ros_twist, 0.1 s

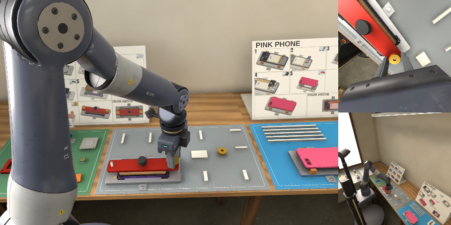R 287 -294 53, 0 1 -100, 83 -56 -1, 36. Base. Camera -196 -207 596, 79 -13 -60, -20 -98 -4

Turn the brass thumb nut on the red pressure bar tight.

twist: {linear: {x: 0.003, y: -0.003, z: 0.002}, angular: {x: 0.01, y: 0.00, z: 2.04}}
gripper: {position: 0.036}
cmd_vel: {linear: {x: 0.000, y: 0.000}, angular: {z: 0.00}}
